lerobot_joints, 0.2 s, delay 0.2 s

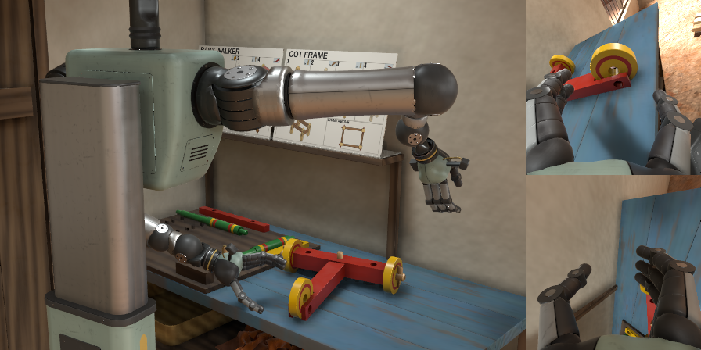R joints 111 76 -120 107 -54 -31 -59, 603 -508 303, 59 -29 -76, -79 3 -62, 65, tips 0 -42 145, 23 41 147, 0 41 147, -23 41 147. L joints 19 33 -82 99 0 -1 79, 339 -131 70, 26 -91 -33, -84 -4 -55, 119, tips 0 70 144, 23 -66 147, 0 -66 146, -23 -102 129. Torso joints 826. Base. Camera -1014 -947 731, 83 51 -23, 53 -85 0
{"right_j1.pos": 110.8, "right_j2.pos": 75.7, "right_j3.pos": -120.5, "right_j4.pos": 107.2, "right_j5.pos": -53.6, "right_j6.pos": -31.4, "right_j7.pos": -59.1, "right_grip.pos": 52, "right_thumb_x.pos": 0.0, "right_thumb_y.pos": -42.4, "right_thumb_z.pos": 144.7, "right_index_x.pos": 23.0, "right_index_y.pos": 40.6, "right_index_z.pos": 146.7, "right_middle_x.pos": 0.0, "right_middle_y.pos": 40.6, "right_middle_z.pos": 146.6, "right_ring_x.pos": -23.0, "right_ring_y.pos": 40.6, "right_ring_z.pos": 146.7, "left_j1.pos": 19.3, "left_j2.pos": 32.6, "left_j3.pos": -82.4, "left_j4.pos": 99.4, "left_j5.pos": 0.3, "left_j6.pos": -0.6, "left_j7.pos": 79.2, "left_grip.pos": 94, "left_thumb_x.pos": 0.0, "left_thumb_y.pos": 70.0, "left_thumb_z.pos": 144.4, "left_index_x.pos": 23.0, "left_index_y.pos": -66.3, "left_index_z.pos": 146.5, "left_middle_x.pos": 0.0, "left_middle_y.pos": -66.3, "left_middle_z.pos": 146.5, "left_ring_x.pos": -23.0, "left_ring_y.pos": -102.5, "left_ring_z.pos": 129.2, "t1.pos": 825.9, "forward.pos": 0.0, "left.pos": 0.0, "turn_left.pos": 0.0}

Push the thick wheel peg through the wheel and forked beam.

{"right_j1.pos": 110.7, "right_j2.pos": 75.7, "right_j3.pos": -120.5, "right_j4.pos": 107.2, "right_j5.pos": -53.6, "right_j6.pos": -31.4, "right_j7.pos": -59.1, "right_grip.pos": 52, "right_thumb_x.pos": 0.0, "right_thumb_y.pos": -42.8, "right_thumb_z.pos": 144.7, "right_index_x.pos": 23.0, "right_index_y.pos": 41.4, "right_index_z.pos": 146.7, "right_middle_x.pos": 0.0, "right_middle_y.pos": 40.7, "right_middle_z.pos": 146.6, "right_ring_x.pos": -23.0, "right_ring_y.pos": 40.1, "right_ring_z.pos": 146.7, "left_j1.pos": 19.4, "left_j2.pos": 33.1, "left_j3.pos": -82.5, "left_j4.pos": 99.9, "left_j5.pos": 0.4, "left_j6.pos": -0.4, "left_j7.pos": 79.2, "left_grip.pos": 92, "left_thumb_x.pos": 0.0, "left_thumb_y.pos": 68.1, "left_thumb_z.pos": 145.1, "left_index_x.pos": 23.0, "left_index_y.pos": -69.2, "left_index_z.pos": 146.1, "left_middle_x.pos": 0.0, "left_middle_y.pos": -66.0, "left_middle_z.pos": 146.6, "left_ring_x.pos": -23.0, "left_ring_y.pos": -102.1, "left_ring_z.pos": 129.6, "t1.pos": 826.0, "forward.pos": -0.1, "left.pos": -0.2, "turn_left.pos": 0.0}
